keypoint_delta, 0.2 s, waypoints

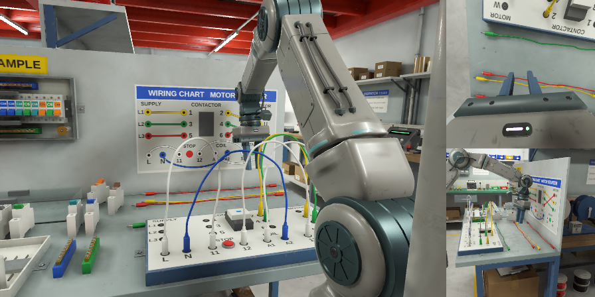R 96 171 815, 8 99 -14, -86 1 -50, 28. Base. Camera 292, 0 14 99, 100 -2 0

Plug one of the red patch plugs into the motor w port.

R501512529521493506545493478 B500500500
